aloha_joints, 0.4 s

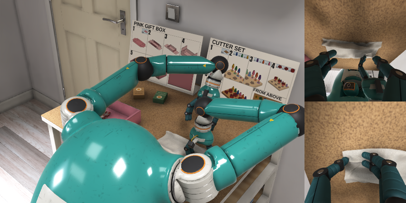R joints 130 59 -93 126 100 -74 0, 388 -77 26, -1 0 -100, -5 100 0, 31, tips 0 -25 145, 12 24 147, -12 24 147. L joints 128 31 -82 59 -57 106 -32, 505 -3 104, -44 1 -90, -1 -100 -1, 89, tips 0 54 146, 12 -53 147, -12 -52 147. Torso joints 346. Base. Camera -496 -550 897, 67 53 -53, 62 -78 0
[2.226, 0.546, -1.426, 1.025, -0.998, 1.853, -0.556, 0.71, 0.000, 0.054, 0.146, 0.012, -0.053, 0.147, -0.012, -0.052, 0.147, 2.266, 1.021, -1.615, 2.201, 1.739, -1.289, -0.004, 0.25, 0.000, -0.025, 0.145, 0.012, 0.024, 0.147, -0.012, 0.024, 0.147, 0.346, 0.000, 0.000, 0.000]

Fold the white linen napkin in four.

[2.225, 0.546, -1.426, 1.025, -0.998, 1.853, -0.556, 0.71, 0.000, 0.054, 0.146, 0.012, -0.053, 0.147, -0.012, -0.052, 0.147, 2.257, 1.018, -1.620, 2.202, 1.726, -1.283, 0.001, 0.25, 0.000, -0.025, 0.145, 0.012, 0.024, 0.147, -0.012, 0.024, 0.147, 0.346, 0.000, 0.000, 0.000]
